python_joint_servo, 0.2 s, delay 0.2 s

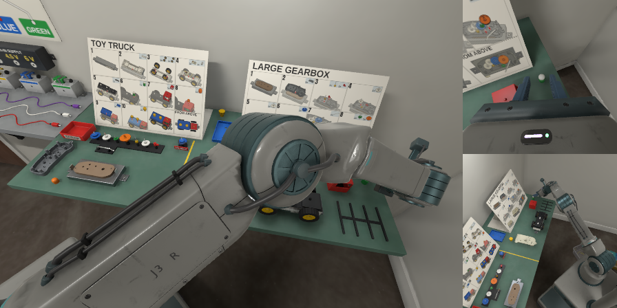R joints 6 67 -36 61 -90 -47 -89, 830 -216 77, 68 18 -71, 27 -96 1, 40. Torso joints 500. Camera 266 -128 550, 51 42 -75, 67 -74 5
arm.servo_j([0.106, 1.172, -0.625, 1.057, -1.567, -0.826, -1.551])
arm.gripper.move(0.040)
torso.move(0.500)

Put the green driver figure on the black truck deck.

arm.servo_j([0.140, 1.238, -0.644, 0.927, -1.631, -0.885, -1.482])
